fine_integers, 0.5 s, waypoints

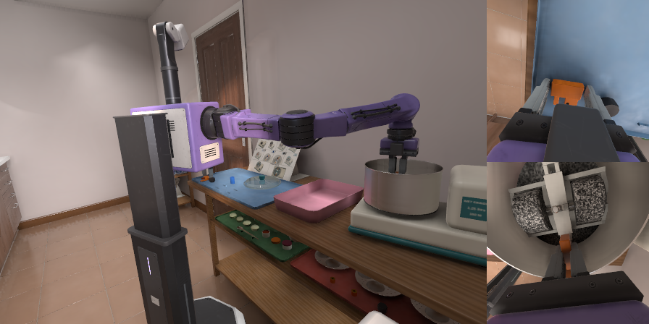R 239 -760 215, 0 0 -100, -14 -99 0, 15. L 568 334 19, -1 0 -100, -28 -96 0, 69. Base. Camera -638 -767 463, 81 54 -22, 54 -84 -7
23872,-76040,21517,31337,-2204,30,1491,56836,33389,1949,31076,-4371,-102,6907,0,0,0

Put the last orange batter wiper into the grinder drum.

23877,-76048,20174,31332,-2204,44,0,56785,33406,1928,31090,-4294,-89,3111,-2,4,2
